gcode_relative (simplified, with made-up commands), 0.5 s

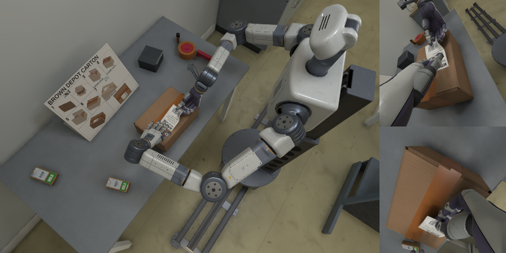R 526 154 153, 48 82 -30, -9 -30 -95, 0, tips 15 40 124, 21 51 125, 4 52 125, -13 47 122, -27 49 109. L 551 362 151, 0 -5 -100, 4 100 -5, 28, tips 56 -104 74, 26 -140 101, 4 -154 102, -17 -144 99, -40 -123 85. Base. Camera 305 671 1227, 11 -38 -92, -93 -35 3

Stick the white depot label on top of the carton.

T1 G91 G1 X0.5 Y0.6 Z-0.8
T2 G91 G1 X-2.1 Y-5.4 Z-5.1 A-1.0 B0.1 C0.0 S28.3
